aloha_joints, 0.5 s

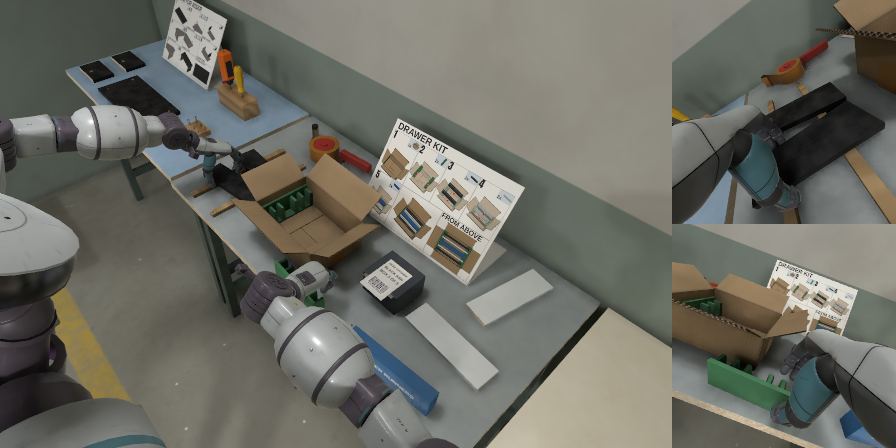R joints 86 30 -87 125 15 -86 99, 606 91 67, 17 24 -96, 99 -4 16, 52, tips 21 22 153, 30 94 154, 6 94 154. L joints 97 81 -93 84 82 -32 14, 708 667 34, 1 -3 -100, -100 -8 -1, 79, tips 20 -11 154, 30 -108 155, 6 -111 154. Torso joints 463. Base. Camera 204 -479 1009, 46 53 -71, 75 -66 0
[1.696, 1.406, -1.622, 1.470, 1.431, -0.560, 0.236, 0.66, 0.020, -0.011, 0.154, 0.030, -0.108, 0.155, 0.006, -0.111, 0.154, 1.498, 0.524, -1.517, 2.174, 0.267, -1.494, 1.728, 0.44, 0.021, 0.022, 0.153, 0.030, 0.094, 0.154, 0.006, 0.094, 0.154, 0.463, 0.000, 0.000, 0.000]

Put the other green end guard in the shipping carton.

[1.693, 1.401, -1.629, 1.476, 1.364, -0.565, 0.336, 0.77, 0.022, -0.002, 0.153, 0.030, -0.113, 0.155, 0.006, -0.114, 0.155, 1.481, 0.484, -1.547, 2.106, 0.228, -1.459, 1.745, 0.44, 0.021, 0.021, 0.153, 0.030, 0.094, 0.154, 0.006, 0.094, 0.154, 0.463, 0.000, 0.000, 0.000]
